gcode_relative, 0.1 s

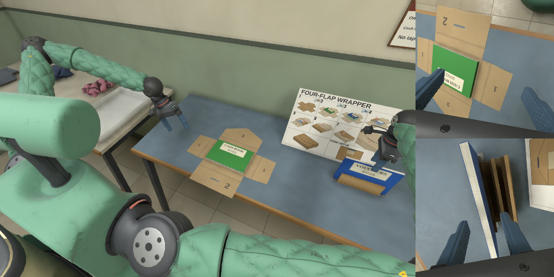R 714 -776 162, 0 0 -100, 100 -3 0, 45. L 546 28 199, -2 -47 -88, 5 88 -47, 110. Base. Camera -29 -444 830, 63 35 -70, 45 -89 -4

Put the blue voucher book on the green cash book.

T1 G91 G1 X-0.2 Y0.0 Z-10.3 A0.0 B0.0 C0.0 S22.9
T2 G91 G1 X-0.1 Y0.5 Z0.0
